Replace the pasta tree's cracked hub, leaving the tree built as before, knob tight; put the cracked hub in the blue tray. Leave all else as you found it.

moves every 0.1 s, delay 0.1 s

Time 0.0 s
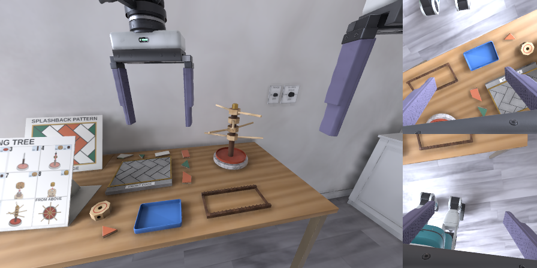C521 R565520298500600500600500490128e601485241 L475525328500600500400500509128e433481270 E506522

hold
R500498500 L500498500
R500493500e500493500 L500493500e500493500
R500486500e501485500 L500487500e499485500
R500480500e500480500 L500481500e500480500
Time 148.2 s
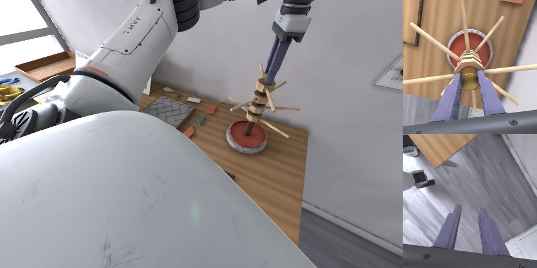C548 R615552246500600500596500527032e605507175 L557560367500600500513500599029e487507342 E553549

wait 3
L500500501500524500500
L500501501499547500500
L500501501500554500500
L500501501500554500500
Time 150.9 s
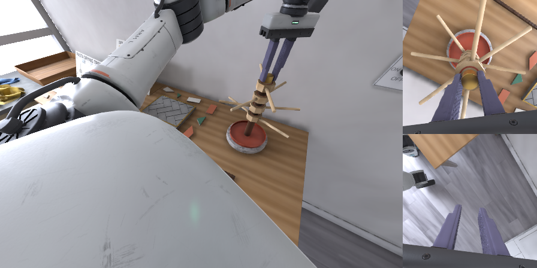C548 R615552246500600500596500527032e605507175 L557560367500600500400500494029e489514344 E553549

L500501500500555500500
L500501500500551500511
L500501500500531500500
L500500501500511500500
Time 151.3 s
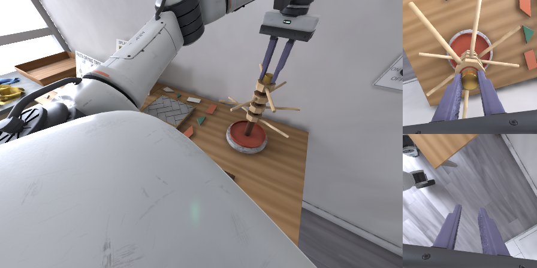C548 R615552246500600500596500527032e605507175 L557560367500600500427500569029e489515344 E553549

hold
hold
L500500500
hold
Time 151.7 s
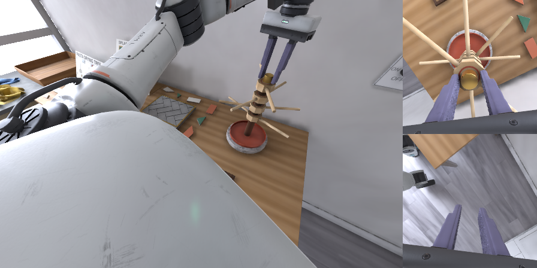C548 R615552246500600500596500527032e605507175 L557560367499600500435500576040e489515344 E553549

hold
L500500500500476499500
L500500500500453499500e498497501
L500500499500446500500
L500500499499446500500
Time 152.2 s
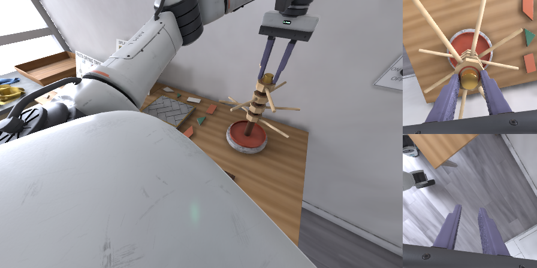C548 R615552246500600500596500527032e605507175 L557560367500600500412500548040e488514344 E553549

L501500500499446500500
L500500501500445500500
L500500500500446500500
L500500500500446500500e499495499
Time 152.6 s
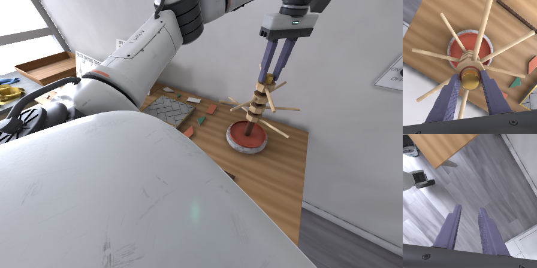C548 R615552246500600500596500527032e605507175 L557560367500600500405500467040e488514344 E553549

L500500500500445500500
L500499500500445500500
L500500500500446500500
L500500500500446500500
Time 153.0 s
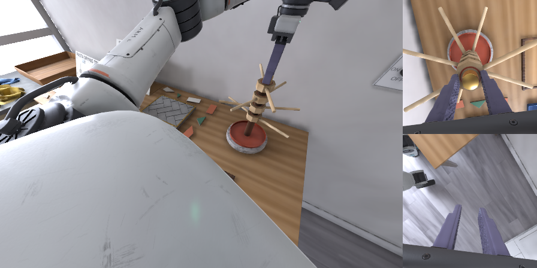C548 R615552246500600500596500527032e605507175 L557560367500600500461500408040e488512344 E553549

L500500499500446500500
L500500500500446500500
L500500500500445500500
L500500500500445500500
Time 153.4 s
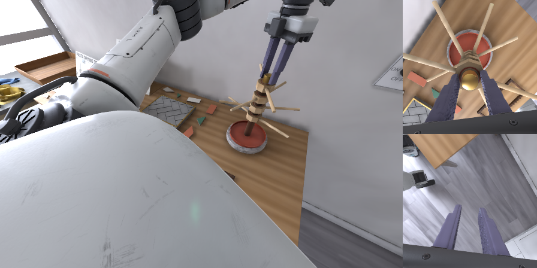C548 R615552246500600500596500527032e605507175 L557560367500600500541500409040e488512344 E553549

L500500500500446500500e499495499
L500500500500446500500
L500500500500446500500
L500500500500446500500
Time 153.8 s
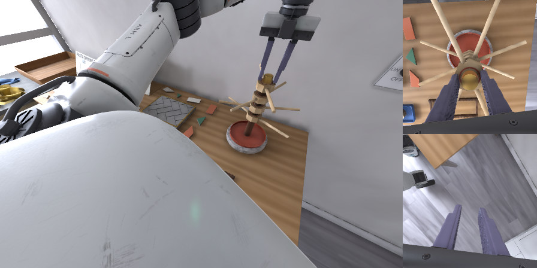C548 R615552246500600500596500527032e605507175 L557560367500600500595500470040e488511343 E553549

L500500500500445500500
L500500500500445500500
L500500500500446500500
L500500500499446500500
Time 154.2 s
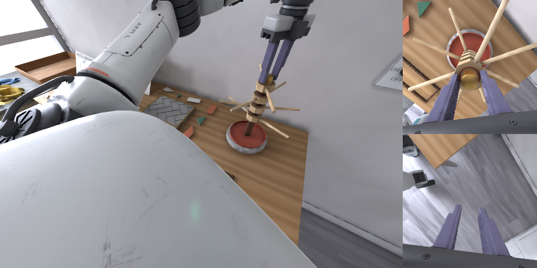C548 R615552246500600500596500527032e605507175 L557560367500600500586500551040e487510343 E553549

L500500500499446500500
L500500500500449501500e501493496
L500500500500468501500
hold
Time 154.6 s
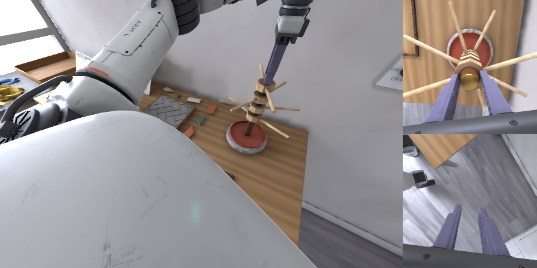C548 R615552246500600500596500527032e605507175 L557560367500600500523500597040e487508342 E553549

hold
L500500500500500500460
hold
hold
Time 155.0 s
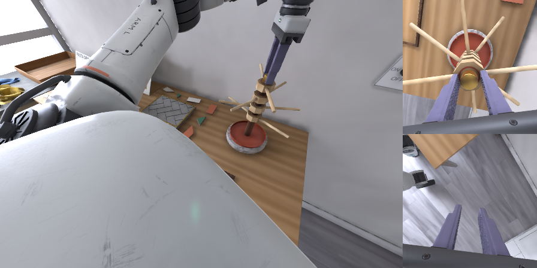C548 R615552246500600500596500527032e605507175 L557560367500600500513500599040e488507342 E553549

hold
hold
hold
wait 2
L500500501500523499500
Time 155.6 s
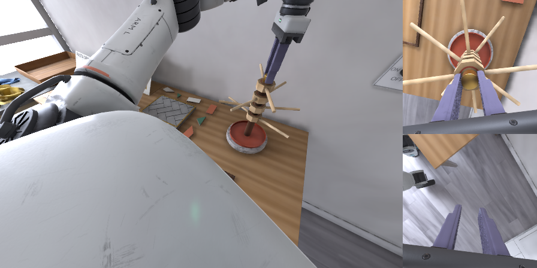C548 R615552246500600500596500527032e605507175 L557560367500600500513500599029e488507342 E553549

L500501501500547499500
L500501501501554500500
L500501501501552500500
L500500500500484500500
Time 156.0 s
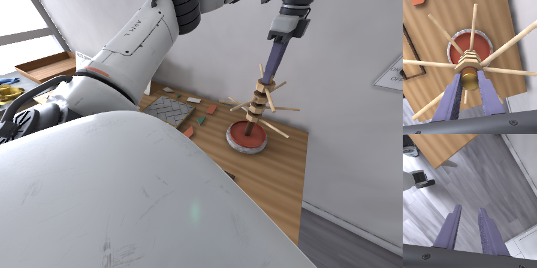C548 R615552246500600500596500527032e605507175 L557560367500600500571500570029e488509343 E553549

hold
hold
hold
hold
